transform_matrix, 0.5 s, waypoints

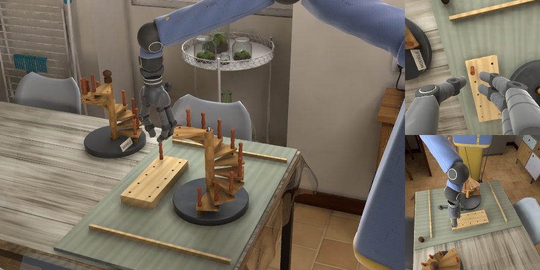R 966 -95 896, -1 0 -100, -100 1 1, 24, tips 0 -24 176, 15 23 178, -15 23 178. Base. Camera -166 1087 1735, 55 -69 -46, -79 -61 -3
matrix: -0.010 -1.000 -0.011 0.966 -1.000 0.010 -0.002 -0.095 0.002 0.011 -1.000 0.896; gripper: 0.024; thumb: 0.000 -0.024 0.176; index: 0.015 0.023 0.178; middle: -0.015 0.023 0.178
base: 0.000 0.000 0.000

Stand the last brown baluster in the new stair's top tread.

matrix: -0.007 -1.000 -0.003 0.969 -1.000 0.007 0.001 -0.095 -0.001 0.003 -1.000 0.882; index: 0.015 0.024 0.178; middle: -0.015 0.022 0.178
